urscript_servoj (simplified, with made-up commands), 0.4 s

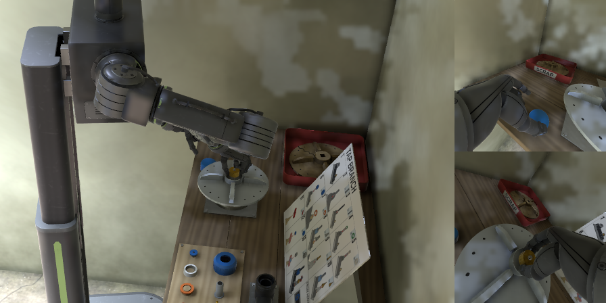R joints 76 14 -124 116 22 -77 116, 380 14 104, 0 0 -100, 98 17 0, 24, tips 12 19 104, 21 55 106, 5 56 105, -8 34 50, -17 33 45. L joints -43 27 -15 123 -38 -27 117, 314 178 74, 47 -57 -67, -77 -63 0, 43, tips 13 -1 105, 13 -77 106, 5 -36 62, -9 -34 55, -18 -33 50. Torso joints 899. Base. Camera 93 -1470 1279, 14 79 -59, 99 -13 6
right: servoj([1.3315, 0.2525, -2.1649, 2.0194, 0.3778, -1.3389, 2.0185])
right: rq_move(179)
right: set_thumb([0.012, 0.019, 0.104])
right: set_index([0.021, 0.055, 0.106])
right: set_middle([0.005, 0.056, 0.105])
right: set_ring([-0.008, 0.034, 0.050])
right: set_little([-0.017, 0.033, 0.045])
left: servoj([-0.7423, 0.4793, -0.2661, 2.1529, -0.6551, -0.4637, 2.0401])
left: rq_move(119)
left: set_thumb([0.013, -0.001, 0.105])
left: set_index([0.013, -0.077, 0.106])
left: set_middle([0.005, -0.036, 0.062])
left: set_ring([-0.009, -0.034, 0.055])
left: set_little([-0.018, -0.033, 0.050])
set_torso([0.899])
set_base([0.000, 0.000, 0.0000])

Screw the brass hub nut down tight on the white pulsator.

right: servoj([1.5011, 0.3640, -2.3175, 1.9733, 0.2939, -0.5743, 1.3906])
right: rq_move(155)
right: set_thumb([0.012, 0.014, 0.104])
right: set_index([0.020, 0.056, 0.105])
right: set_middle([0.005, 0.060, 0.105])
right: set_ring([-0.008, 0.033, 0.051])
right: set_little([-0.018, 0.033, 0.046])
left: servoj([-0.7433, 0.4785, -0.2645, 2.1505, -0.6564, -0.4598, 2.0418])
left: rq_move(118)
left: set_ring([-0.009, -0.034, 0.054])
set_base([0.000, 0.000, 0.0002])
